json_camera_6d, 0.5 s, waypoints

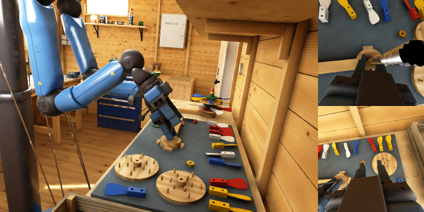R 55 40 666, 62 78 10, -16 26 -95, 36. L 55 128 918, 48 87 -5, -47 21 -86, 31. Base. Camera 432, 8 -96 -27
{"right": {"position": [0.055, 0.040, 0.666], "rotation": [0.771, -0.569, -0.284, -0.163, 0.256, -0.953], "gripper": 0.036}, "left": {"position": [0.055, 0.128, 0.918], "rotation": [0.740, -0.437, -0.511, -0.469, 0.209, -0.858], "gripper": 0.031}, "base": [0.000, 0.000, 0.000]}

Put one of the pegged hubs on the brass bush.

{"right": {"position": [0.055, 0.040, 0.666], "rotation": [0.771, -0.569, -0.284, -0.163, 0.256, -0.953], "gripper": 0.036}, "left": {"position": [0.010, 0.083, 0.943], "rotation": [0.765, -0.403, -0.502, -0.461, 0.202, -0.864], "gripper": 0.026}, "base": [0.000, 0.000, 0.000]}
